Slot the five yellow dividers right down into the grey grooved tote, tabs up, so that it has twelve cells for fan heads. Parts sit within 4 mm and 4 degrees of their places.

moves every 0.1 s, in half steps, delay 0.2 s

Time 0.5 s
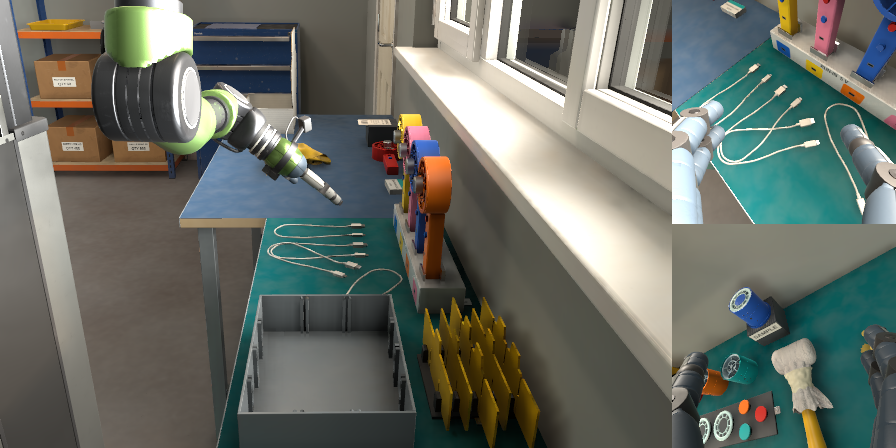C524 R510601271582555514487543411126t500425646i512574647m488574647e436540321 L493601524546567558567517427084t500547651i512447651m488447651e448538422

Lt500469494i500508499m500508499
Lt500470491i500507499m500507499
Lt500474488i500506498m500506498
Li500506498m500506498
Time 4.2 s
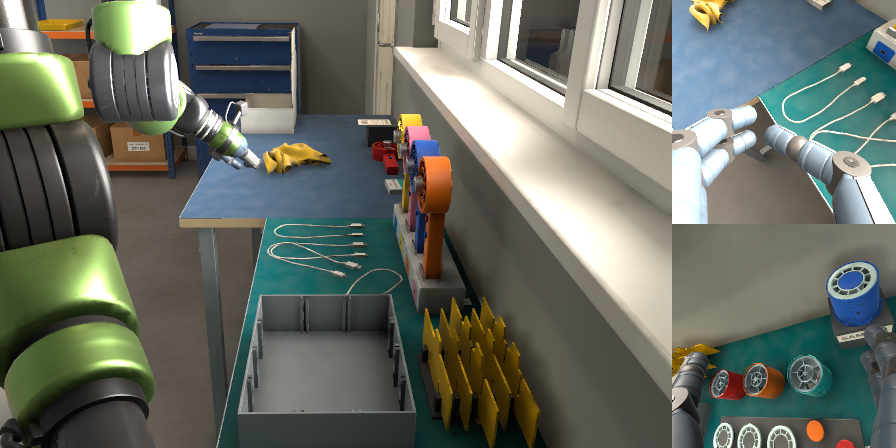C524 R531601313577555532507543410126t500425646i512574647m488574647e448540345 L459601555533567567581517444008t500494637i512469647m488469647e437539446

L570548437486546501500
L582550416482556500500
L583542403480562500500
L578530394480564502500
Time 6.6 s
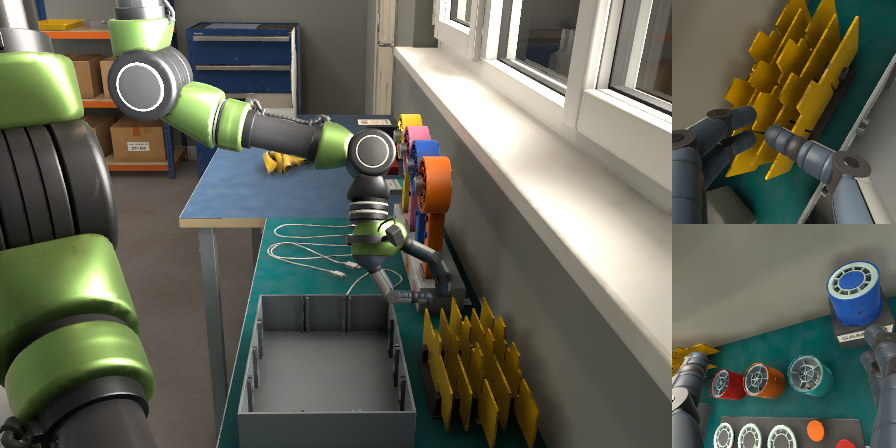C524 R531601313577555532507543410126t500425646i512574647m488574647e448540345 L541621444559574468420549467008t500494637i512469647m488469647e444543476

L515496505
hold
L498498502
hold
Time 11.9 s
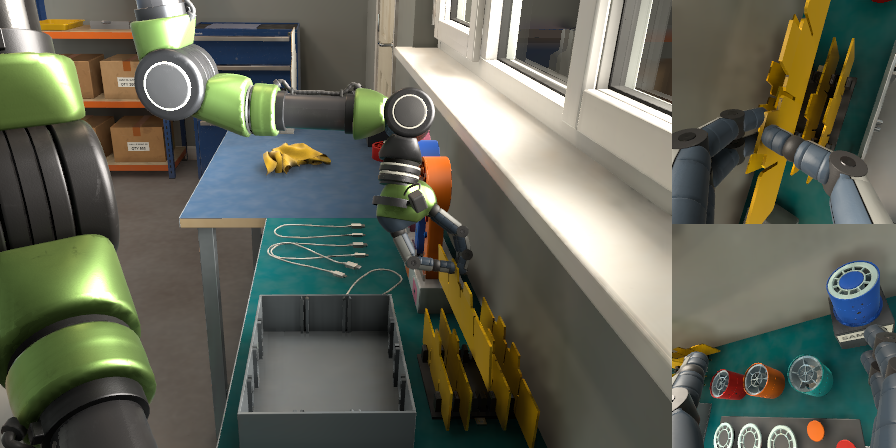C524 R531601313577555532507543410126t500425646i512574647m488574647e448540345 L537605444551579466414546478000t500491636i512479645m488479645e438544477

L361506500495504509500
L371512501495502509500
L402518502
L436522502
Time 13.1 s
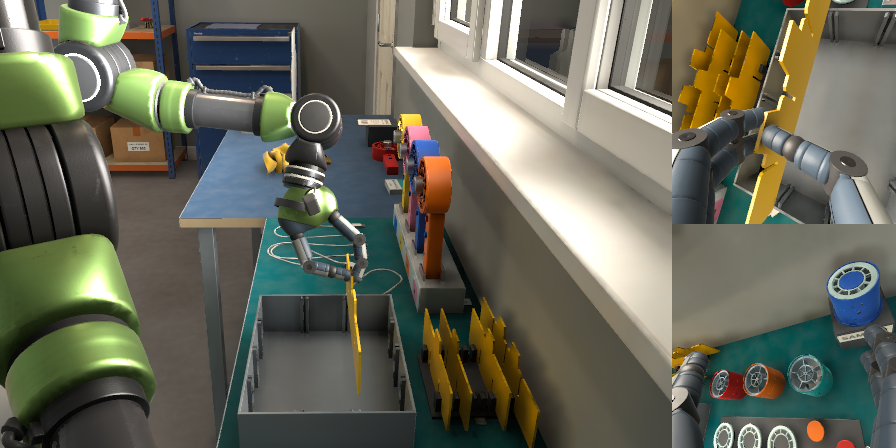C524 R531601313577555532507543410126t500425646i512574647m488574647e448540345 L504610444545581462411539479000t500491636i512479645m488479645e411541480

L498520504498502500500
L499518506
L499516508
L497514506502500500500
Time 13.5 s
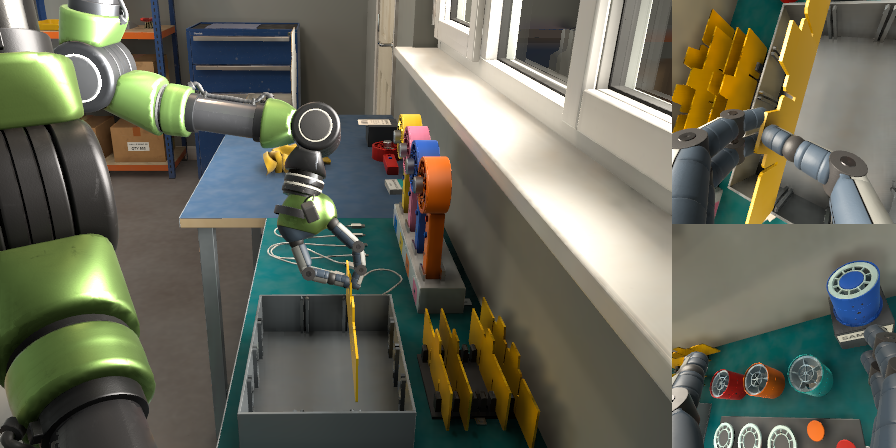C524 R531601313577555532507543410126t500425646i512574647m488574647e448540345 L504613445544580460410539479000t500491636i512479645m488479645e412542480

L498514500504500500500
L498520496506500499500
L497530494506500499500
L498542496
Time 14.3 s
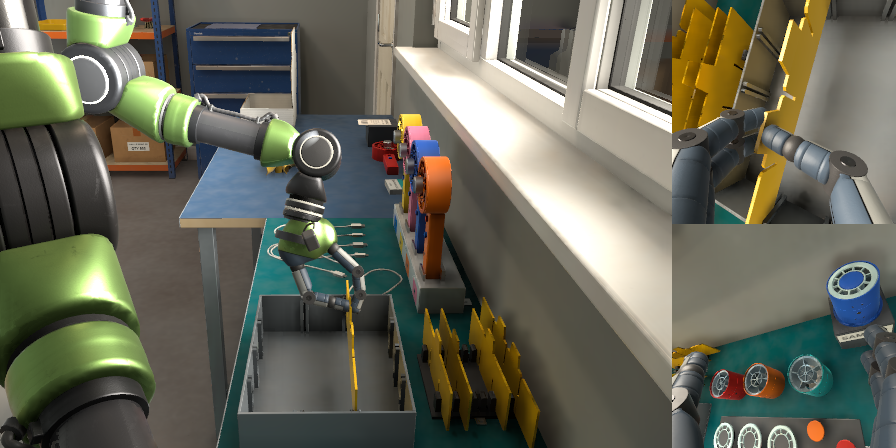C524 R531601313577555532507543410126t500425646i512574647m488574647e448540345 L504625444544582463410540481000t500491636i512479645m488479645e415542480

L496530502
L498516502
hold
hold
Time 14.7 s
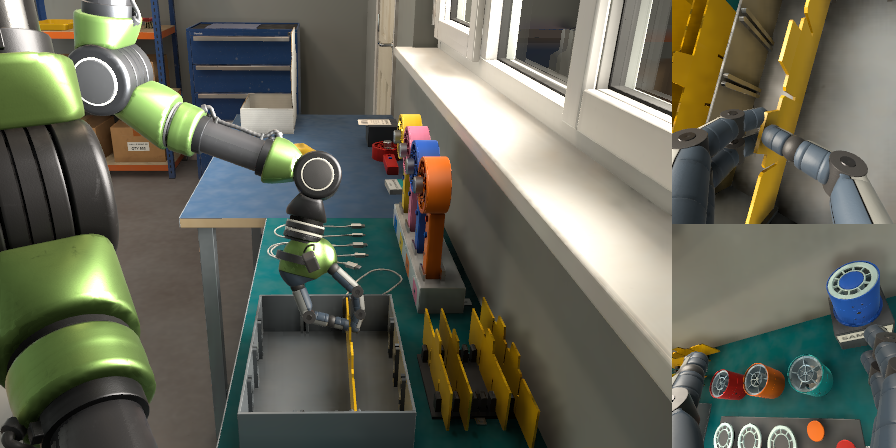C524 R531601313577555532507543410126t500425646i512574647m488574647e448540345 L504631444544582463410540481000t500491636i512479645m488479645e418543480

hold
Lt500504501i500490500m500490500
Lt500506502
Lt500508502i500491499m500491499
Li500491500m500491500
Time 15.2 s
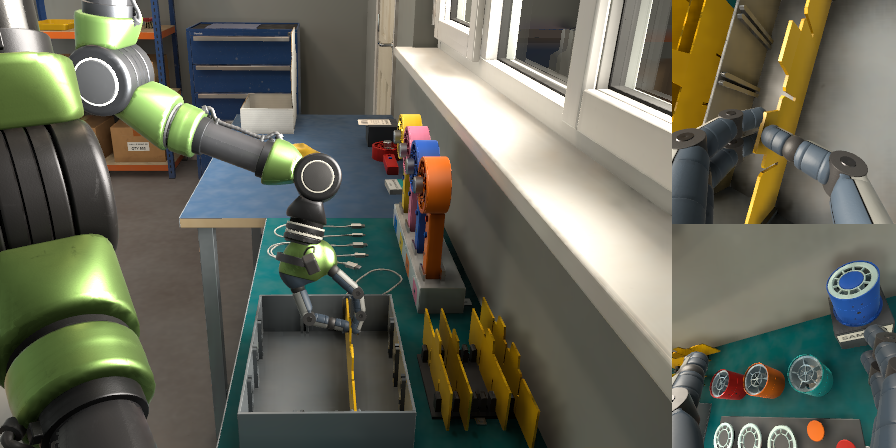C524 R531601313577555532507543410126t500425646i512574647m488574647e448540345 L504632444544582463410540481002t500493637i512474645m488474645e418543479

Lt500499500i500497501m500497501
Lt500496499
Li500501501m500501501
hold
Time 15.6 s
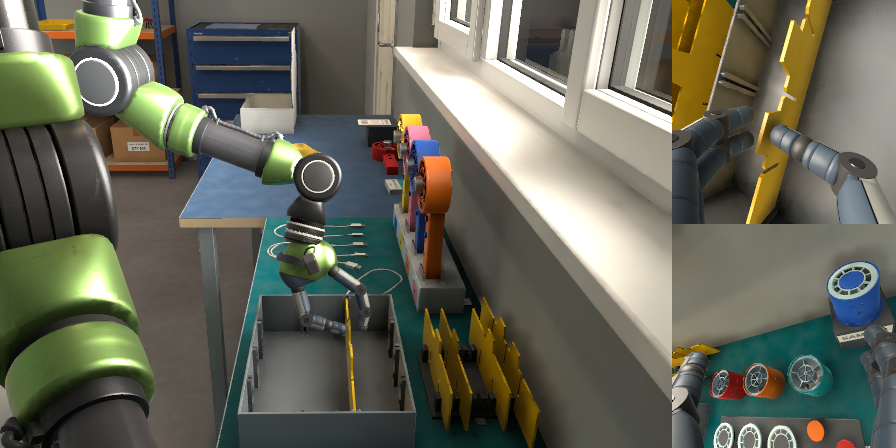C524 R531601313577555532507543410126t500425646i512574647m488574647e448540345 L504632444544582463410540481012t500496638i512467646m488467646e418543479

hold
Lt500499500
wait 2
L494484501
L498464500
L522440494502498498500
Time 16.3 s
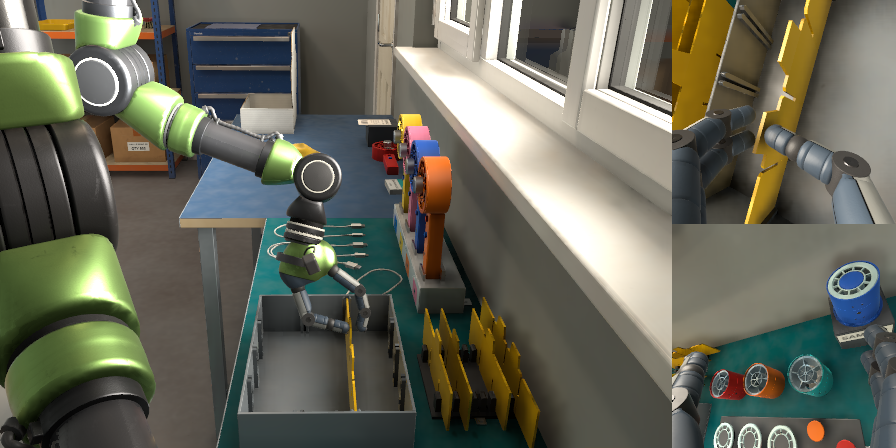C524 R531601313577555532507543410126t500425646i512574647m488574647e448540345 L504631444544582463410540481008t500494637i512468646m488468646e418543480

L553430485504498496500
L590444473505498491500
L615466465505496489500
L629486459505496489500
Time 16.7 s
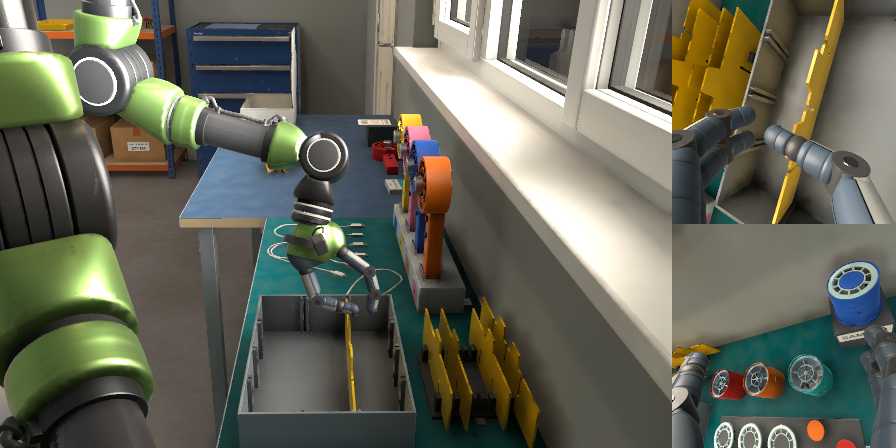C524 R531601313577555532507543410126t500425646i512574647m488574647e448540345 L512620442547581465412543481008t500493637i512468646m488468646e421543480

L635494459507496489500
L635498459507496489500
L633500459507496489500
L629504459507496489500
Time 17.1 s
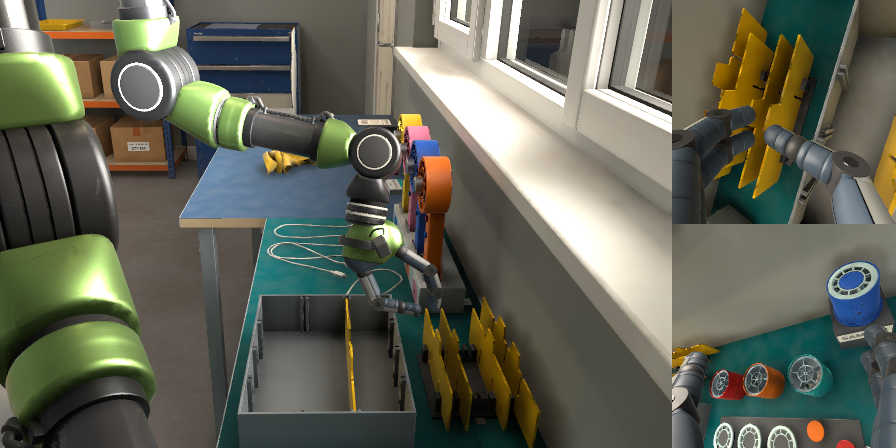C524 R531601313577555532507543410126t500425646i512574647m488574647e448540345 L536619435553579470415549480008t500493637i512468646m488468646e441544475

L621508462507496489500
L594514471505496491500
L563516482
L529512493
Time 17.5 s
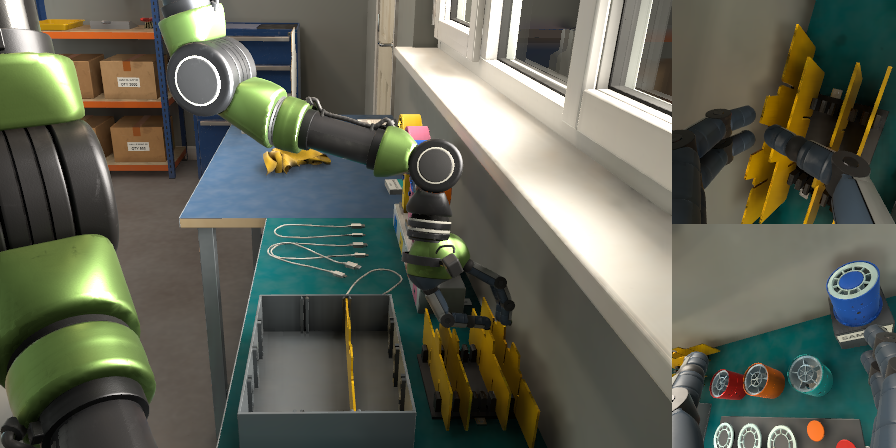C524 R531601313577555532507543410126t500425646i512574647m488574647e448540345 L558621428558577474419555480008t500493637i512468646m488468646e462539469

L510504499
hold
hold
hold
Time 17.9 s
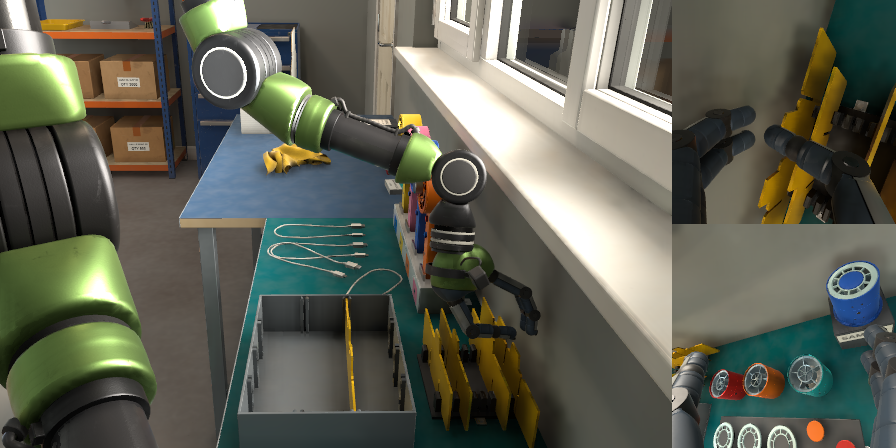C524 R531601313577555532507543410126t500425646i512574647m488574647e447540345 L562623426559577475419555480008t500493637i512468646m488468646e467537467

L498516502
L498532502
L496542502
L498538502
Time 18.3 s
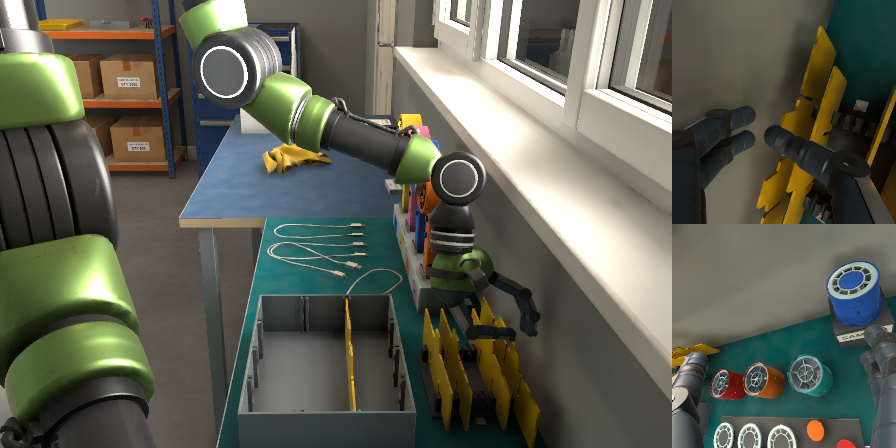C524 R531601313577555532507543410126t500425646i512574647m488574647e448540345 L562625426559577475419555480008t500493637i512468646m488468646e468537467

L498530502500500498500
L498522502
hold
hold
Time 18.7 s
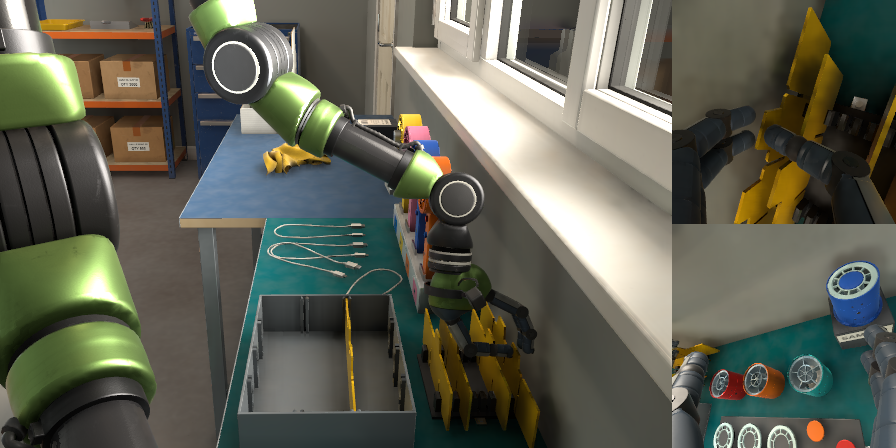C524 R531601313577555532507543410126t500425646i512574647m488574647e448540345 L562631427559576475420556480008t500493637i512468646m488468646e472535466

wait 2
Lt500497498i500508502m500508502
Li500516496m500516496
Lt500498498i500516496m500516496
Li500516495m500516495
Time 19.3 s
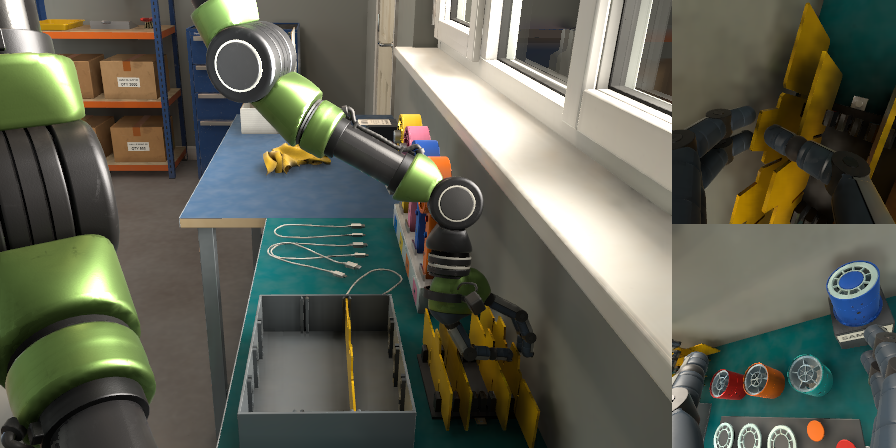C524 R531601313577555532507543410126t500425646i512574647m488574647e448540345 L562632426559576475420556480004t500492636i512471647m488471647e472535466

Lt500498499i500515495m500515495
Lt500497498i500515494m500515494
Lt500494497i500515494
Lt500492496
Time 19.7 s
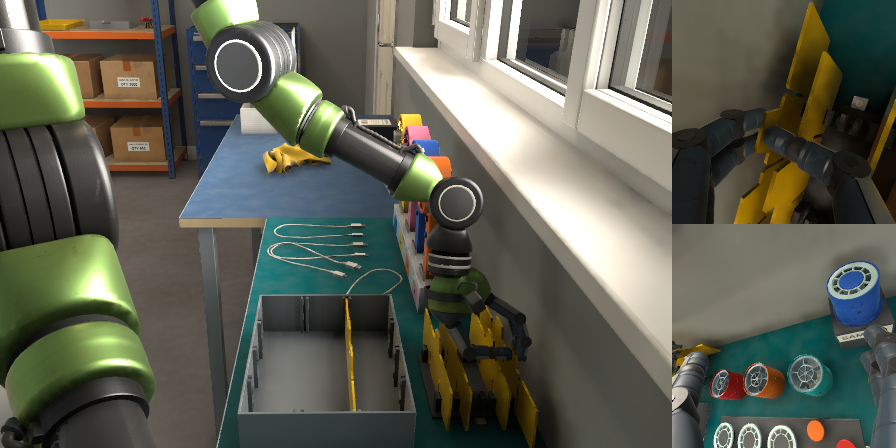C524 R531601313577555532507543410126t500425646i512574647m488574647e448540345 L562632427559576475420556480000t500493636i512480645m488480645e472535466

L498500502t500490495
Lt500488494
hold
hold
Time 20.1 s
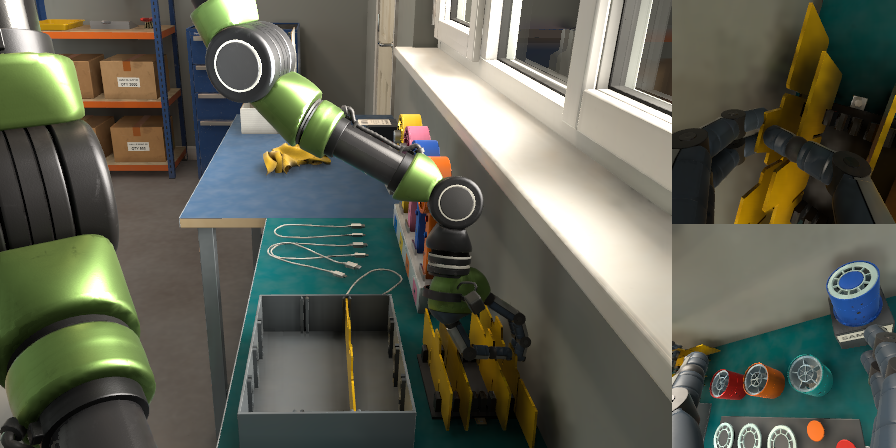C524 R531601313577555532507543410126t500425646i512574647m488574647e448540345 L562632427559576475419556480000t500492636i512480645m488479645e472535466

L498482502
L498458502
L500420502
L494390501
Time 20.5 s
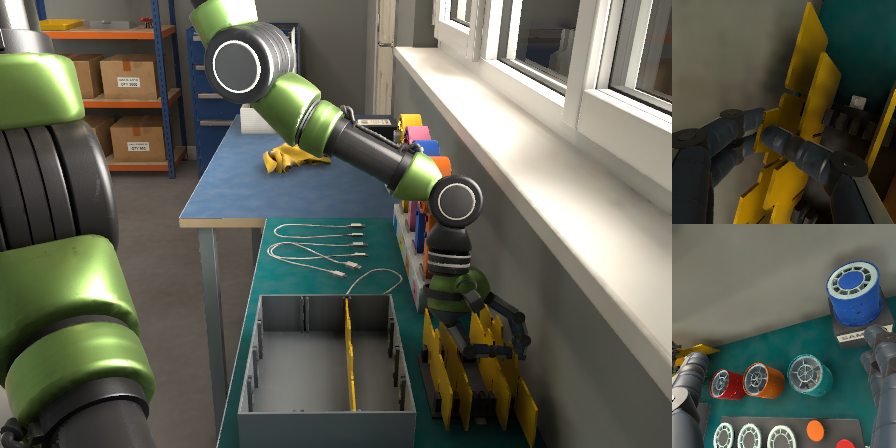C524 R531601313577555532507543410126t500425646i512574647m488574647e448540345 L562629427559577475419556480000t500492636i512479645m488479645e470536466

L470382501500500500500
L436394500500502504500
L398430502503502506500
L371464501503502508500
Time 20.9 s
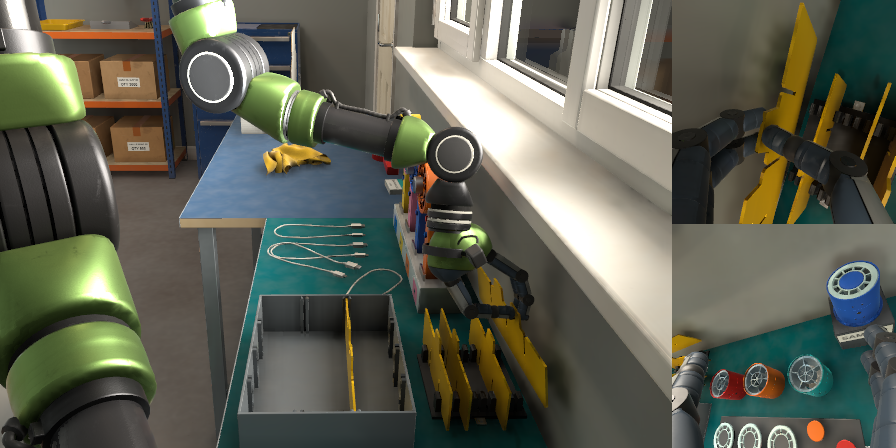C524 R531601313577555532507543410126t500425646i512574647m488574647e448540345 L557610427558577475419555481000t500491636i512479645m488479645e458540469

L357490500503502508500
L353498500501502510500
L353500500501502510500
L353500500501502510500
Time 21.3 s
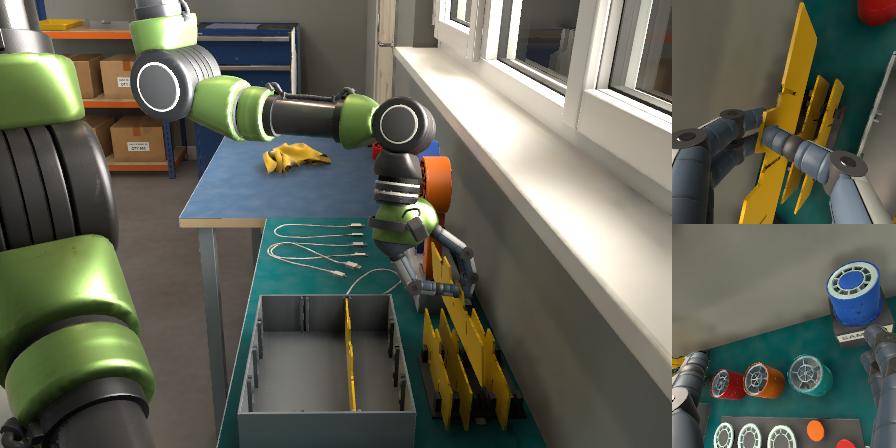C524 R531601313577555532507543410126t500425646i512574647m488574647e448540345 L534606426554580475416551482000t500491636i512479645m488479645e439544475

L353500500503502508500
L354502502503502508500
L358506502501502510500
L365510501501502510500
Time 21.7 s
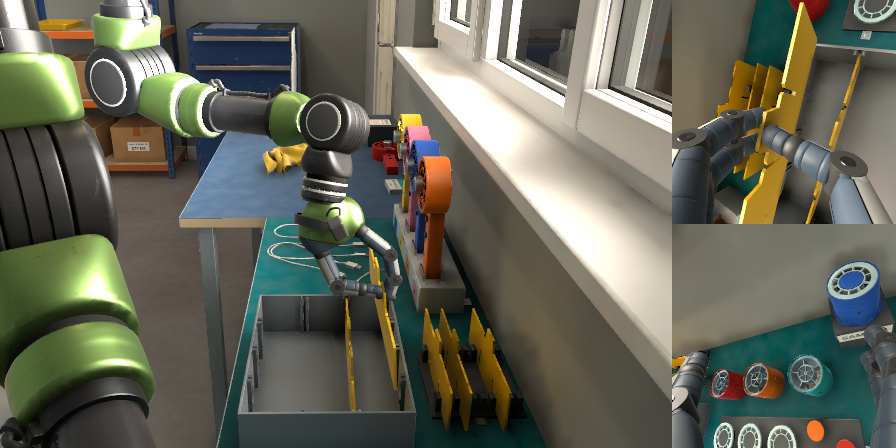C524 R531601313577555532507543410126t500425646i512574647m488574647e448540345 L508606426550583476413547484000t500491636i512479645m488479645e421543484

L396516500501502508500
L428518501
L462514502
hold
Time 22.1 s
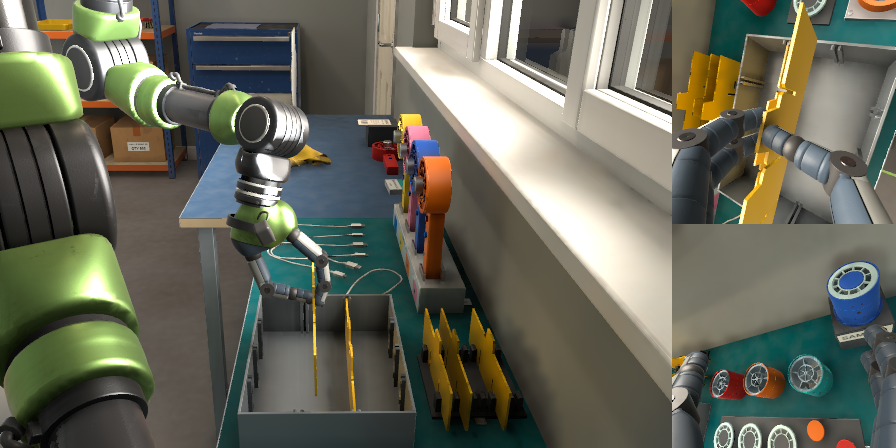C524 R531601313577555532507543410126t500425646i512574647m488574647e448540345 L488609426546586477411543485000t500491636i512479645m488479645e412540494

hold
hold
L498506502500502502500
L496512502500504502500
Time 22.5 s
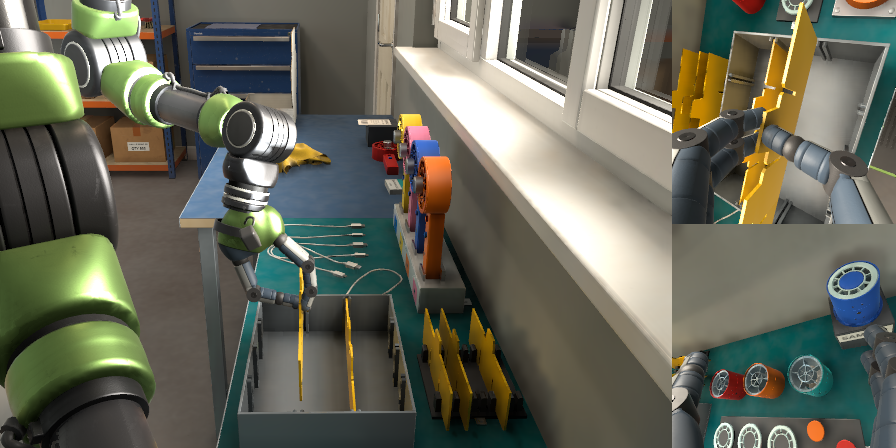C524 R531601313577555532507543410126t500425646i512574647m488574647e448540345 L486610426545586476411543485000t500491636i512479645m488479645e411539495

L496518502
L498520502
L500518498
L499516494
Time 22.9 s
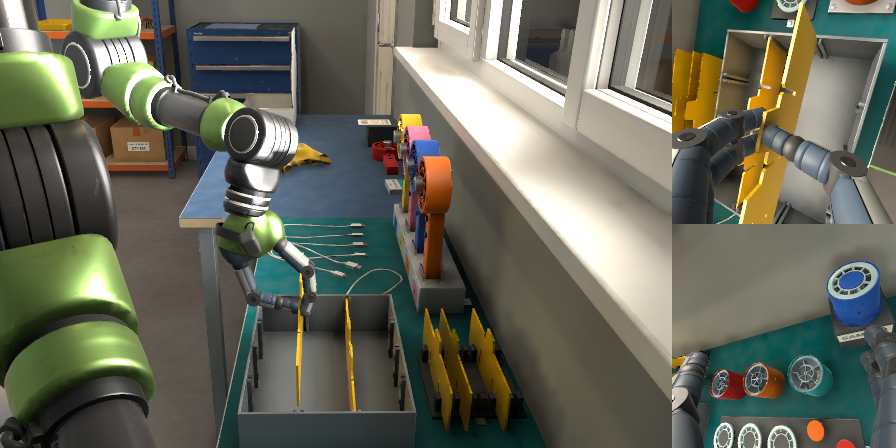C524 R531601313577555532507543410126t500425646i512574647m488574647e448540345 L486612426544586476410542487000t500491636i512479645m488479645e411540495

L498514496
L498514500496500498500
L499522506494500499500
L497530508492500499500
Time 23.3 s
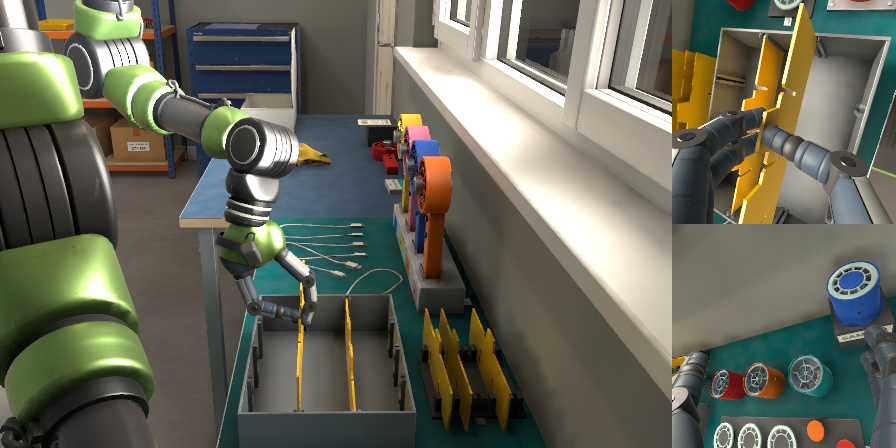C524 R531601313577555532507543410126t500425646i512574647m488574647e448540345 L486615425544586475410542486000t500491636i512479645m488479645e412540494

L497540506
L496550504
L498556502
L500556502
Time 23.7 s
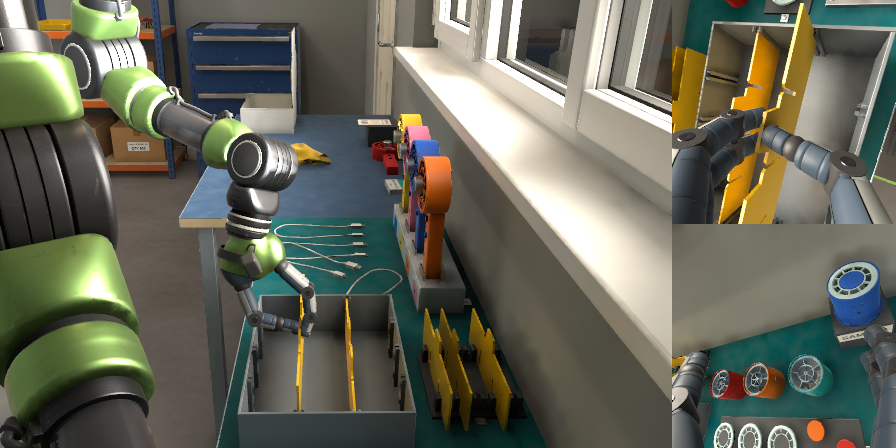C524 R531601313577555532507543410126t500425646i512574647m488574647e448540345 L486622426545585472411542485000t500491636i512479645m488479645e412540493

L498544502
L498532502
hold
hold
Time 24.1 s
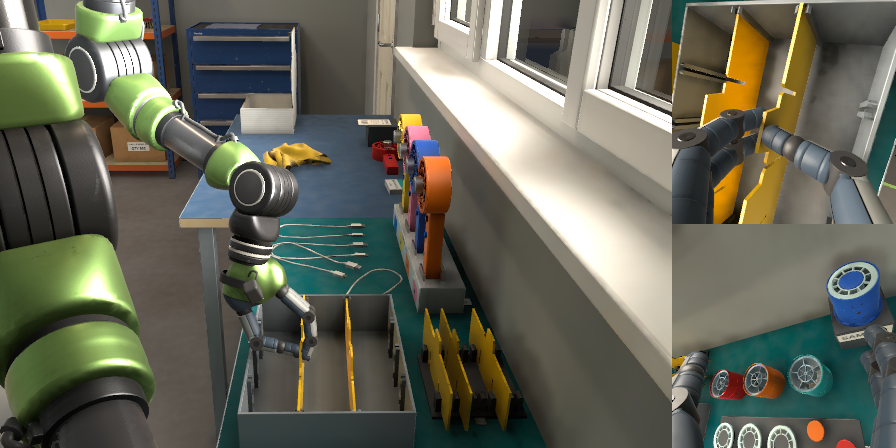C524 R531601313577555532507543410126t500425646i512574647m488574647e448540345 L486631426545585472411542485000t500491636i512479645m488479645e414541491

hold
Lt500503501i500493500m500492500
Lt500505501i500490500m500490500
Lt500507501m500491499
Lt500506501i500490499m500490499
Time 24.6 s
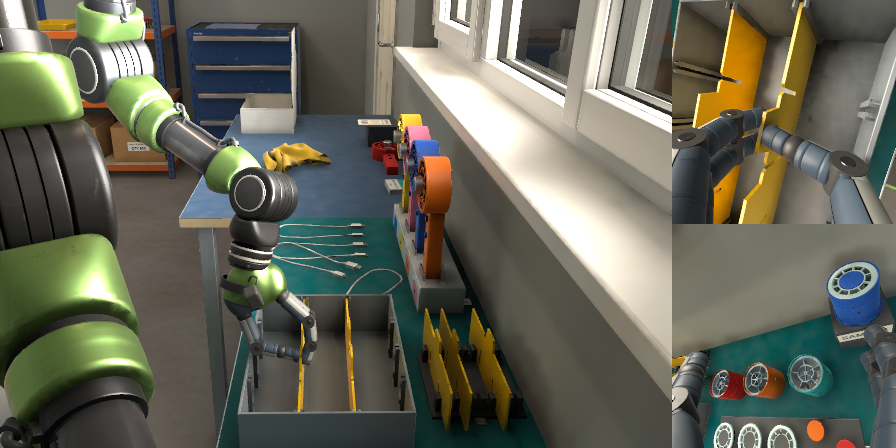C524 R531601313577555532507543410126t500425646i512574647m488574647e448540345 L486632426545585472411542485000t500492636i512477645m488476645e414541491

Lt500500501i500496500m500496500
Lt500497500i500499501m500499502
Lt500496499
hold
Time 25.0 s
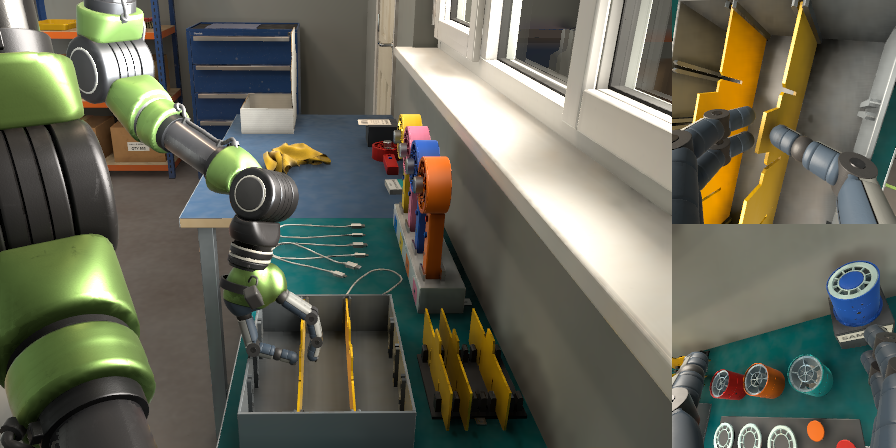C524 R531601313577555532507543410126t500425646i512574647m488574647e448540345 L486632426545585472411542485013t500497638i512467645m488467644e414541491

Li500501501
Lt500499500
hold
hold
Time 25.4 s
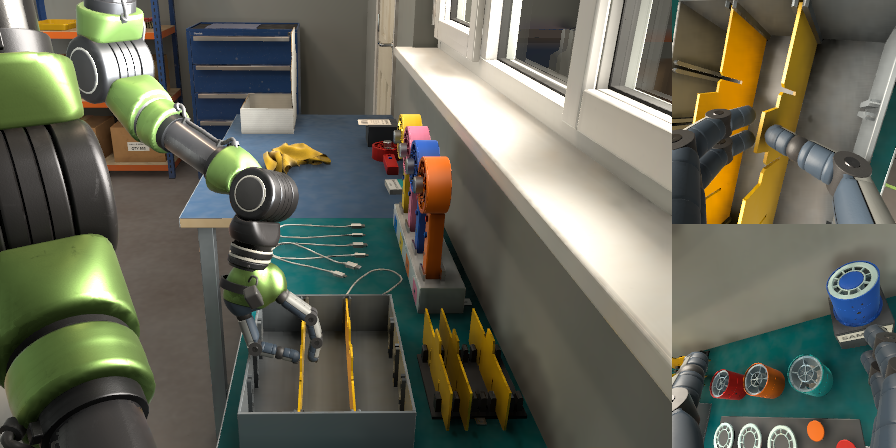C524 R531601313577555532507543410126t500425646i512574647m488574647e448540345 L486632426545585472411542485008t500494637i512469647m488468646e414541491

L494482503
L498462502
L525440508498500498500
L559430512496500498500
L598444520494498497500
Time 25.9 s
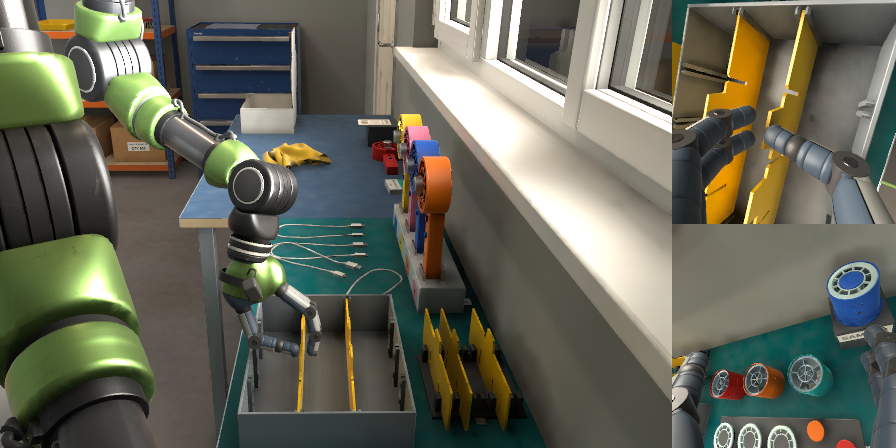C524 R531601313577555532507543410126t500425646i512574647m488574647e448540345 L487626427545585472411542485008t500493637i512469647m488468646e413541492

L627468524491498495500
L641488526491498495500
L643498528491498495500
L642502530493498495500
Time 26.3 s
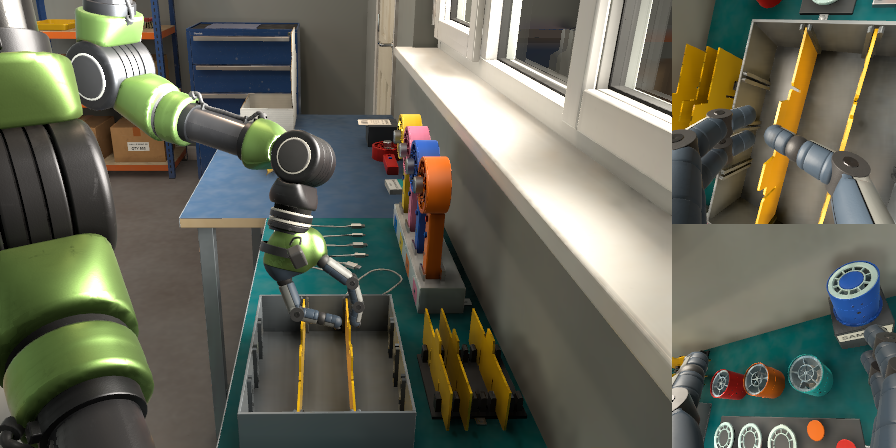C524 R531601313577555532507543410126t500425646i512574647m488574647e448540345 L507619430547582468412543482008t500493637i512469647m488468646e420543483

L631508529493498495500
L603514522493498495500
L568518515
L533514509
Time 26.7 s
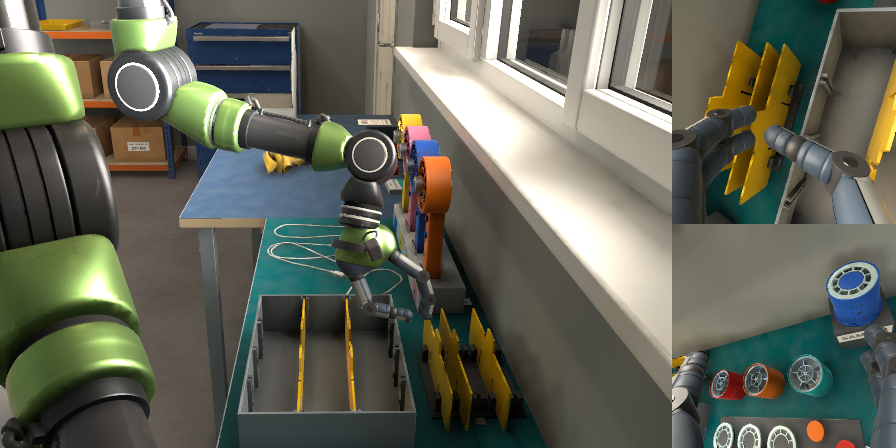C524 R531601313577555532507543410126t500425646i512574647m488574647e448540345 L531621435549579465413545479008t500493637i512469647m488468646e438544476

hold
hold
hold
hold
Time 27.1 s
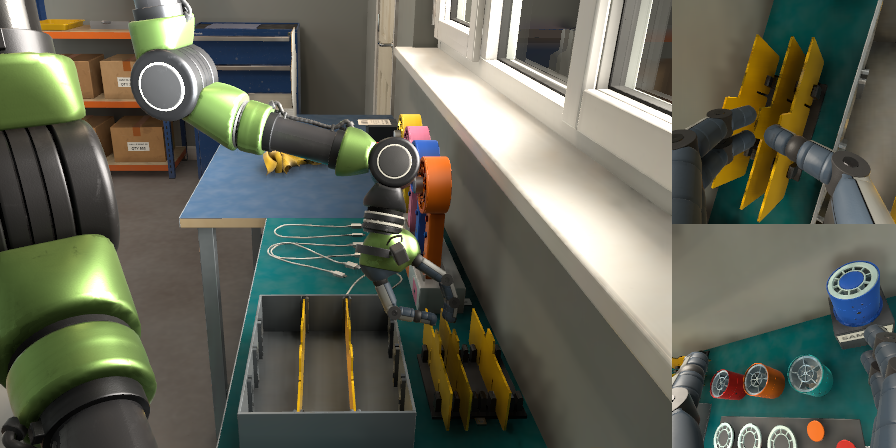C524 R531601313577555532507543410126t500425646i512574647m488574647e448540345 L536622435550579464413545479008t500493637i512469647m488468646e443543475

L500518502500498500500
L500534504
L498542504
L498538502
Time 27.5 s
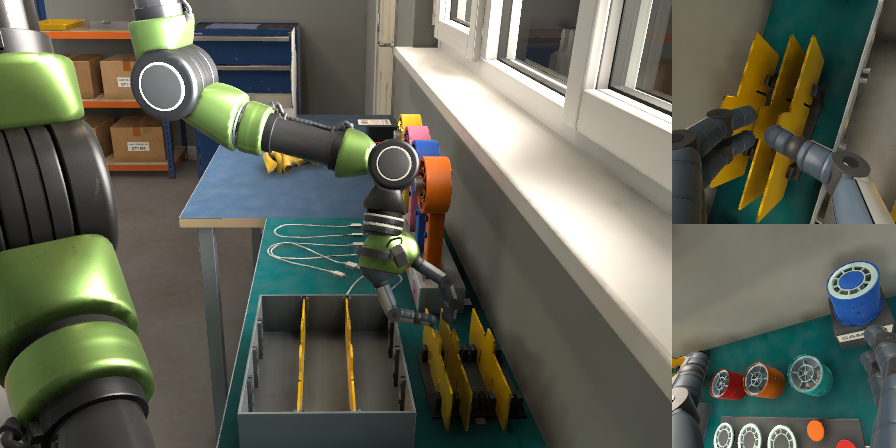C524 R531601313577555532507543410126t500425646i512574647m488574647e448540345 L536625436550579465414545478008t500493637i512469647m488468646e444543475

L498530502
L498522502
L498512502
hold
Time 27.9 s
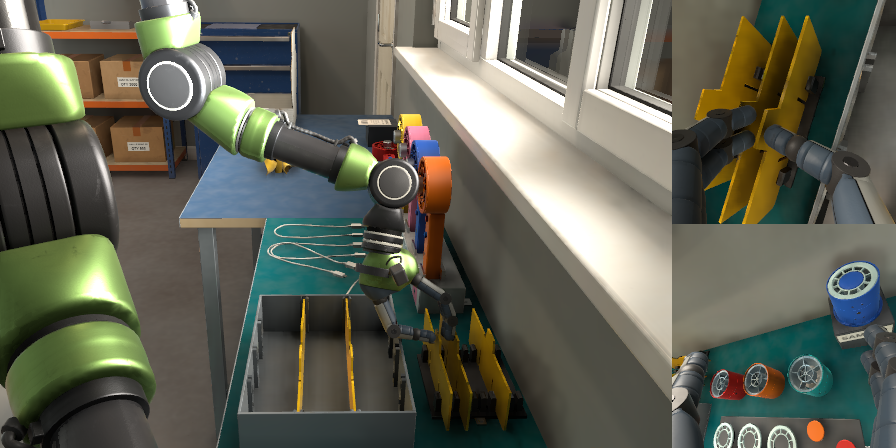C524 R531601313577555532507543410126t500425646i512574647m488574647e448540345 L536631436550579465414545478008t500493637i512469647m488468646e446543475

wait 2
Lt500497498i500509501m500508502
Li500516496m500516496
Lt500498498i500516496m500516496
Li500516495m500516495
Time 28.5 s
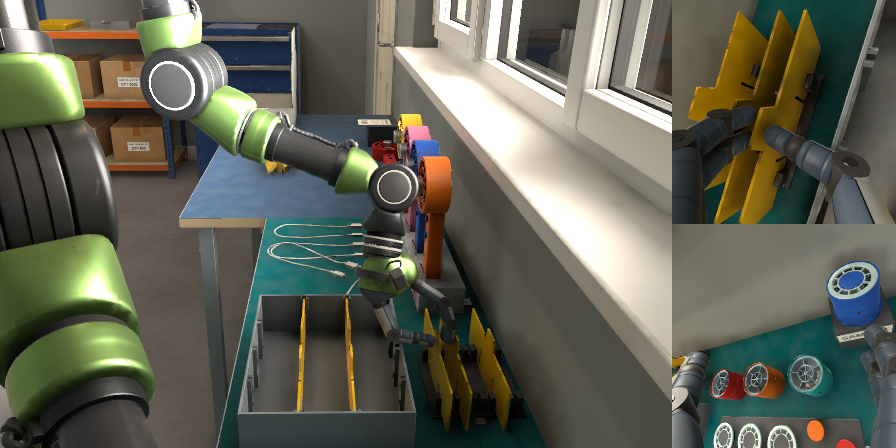C524 R531601313577555532507543410126t500425646i512574647m488574647e448540345 L536632436550579465414545478003t500492636i512472647m488471647e447543475

Lt500498498i500515494m500515494
Lt500496498i500515494m500515494
Lt500493497i500515494m500515494
Lt500491496
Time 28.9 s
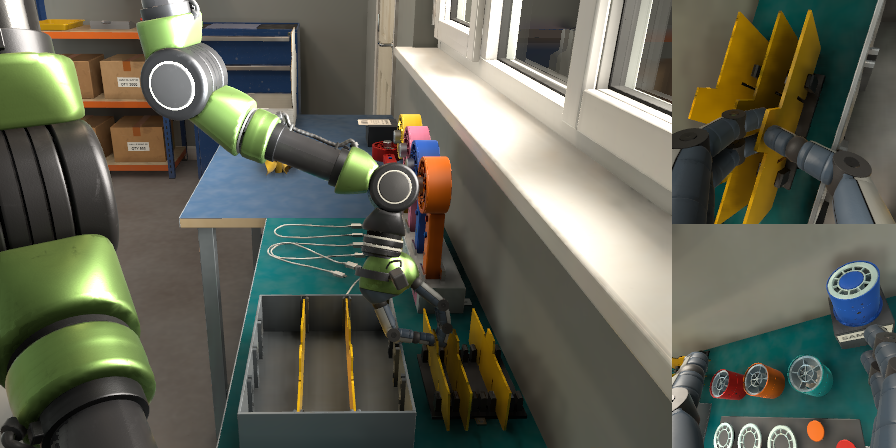C524 R531601313577555532507543410126t500425646i512574647m488574647e448540345 L536632436550579465414545478000t500493636i512481645m488480645e447543475

Lt500489494
Lt500487493
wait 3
L498482500
L498458500
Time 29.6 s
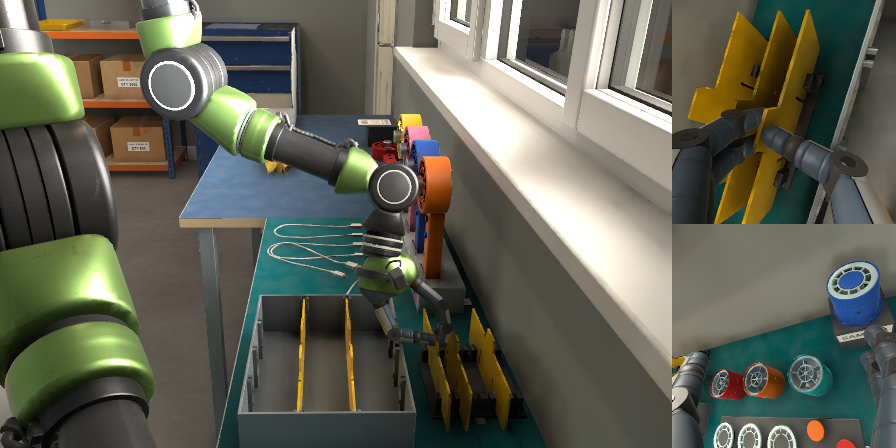C524 R531601313577555532507543410126t500425646i512574647m488574647e448540345 L536632436550579465414545478000t500492637i512480645m488479645e446543475

L496418502500496500500
L488392505500490500500
L471394509498470500500
L451416513496452500500
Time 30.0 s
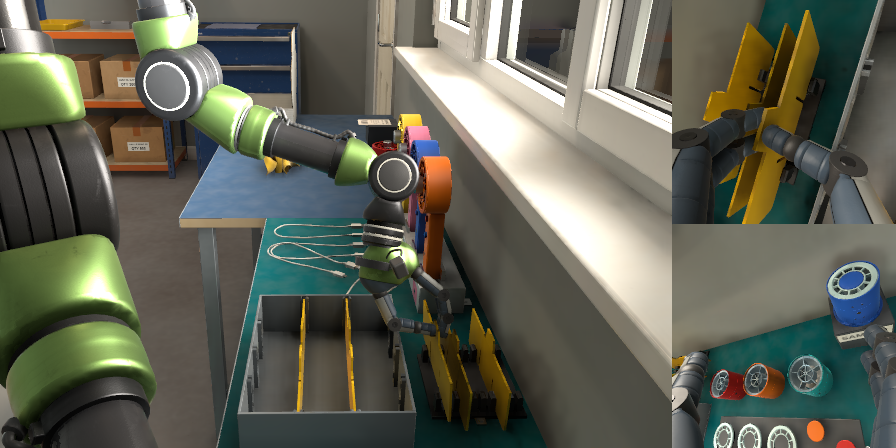C524 R531601313577555532507543410126t500425646i512574647m488574647e448540345 L536623436551579466414545477000t500491637i512480645m488479645e441544476

L439444514496438500500
L437464516496434498500
L437480516496432498500
L439490518496432498500
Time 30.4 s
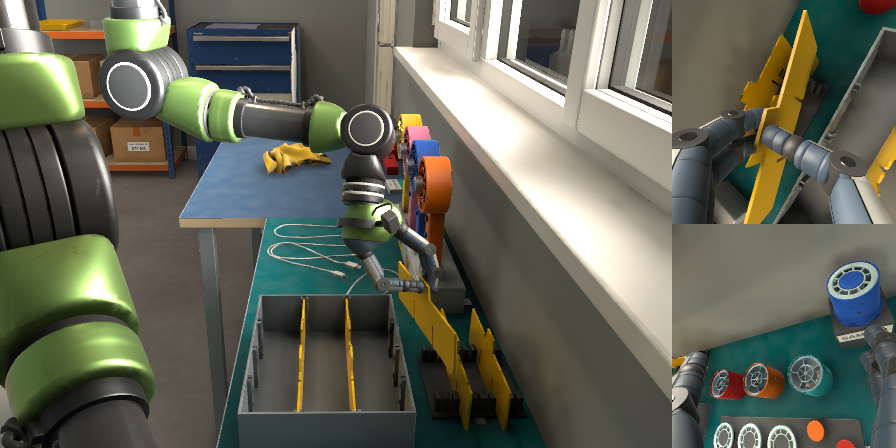C524 R531601313577555532507543410126t500425646i512574647m488574647e448540345 L528609438558579480424544453000t500491637i512480645m488479645e424544480

L441496518496432498500
L444498520494432499500
L442498520494432499500
L442500522494432501500
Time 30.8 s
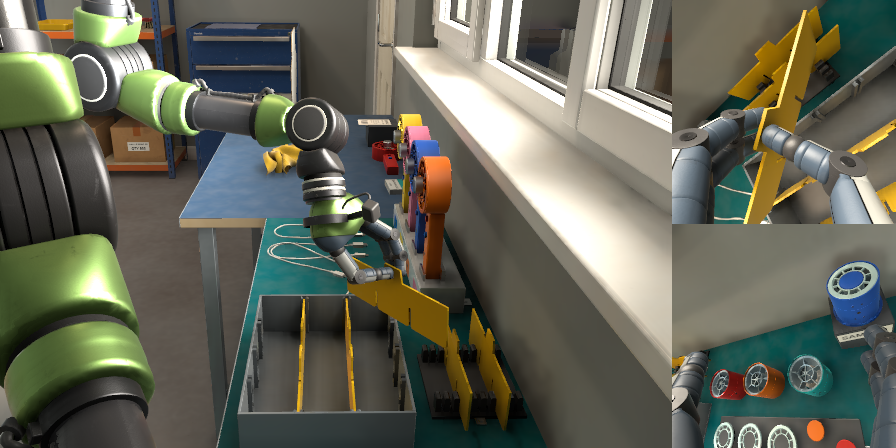C524 R531601313577555532507543410126t500425646i512574647m488574647e448540345 L517607441562578504450544425000t500491637i512480645m488479645e413541487

L444500522496432500500
L446502521496432500500
L446504521496432498500
L450508521496436498500
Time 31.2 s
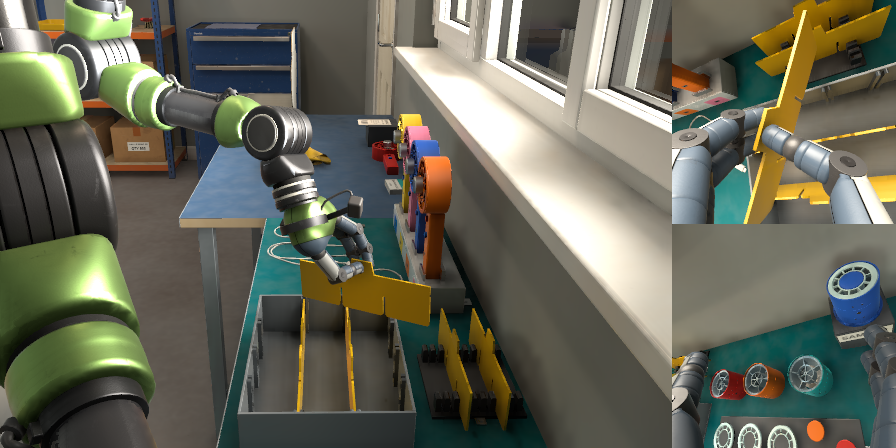C524 R531601313577555532507543410126t500425646i512574647m488574647e448540345 L508607446555579527485541410000t500491637i512480645m488479645e409539494

L460512518496448498500
L469516513498464500500
L483512508498480500500
L490506505
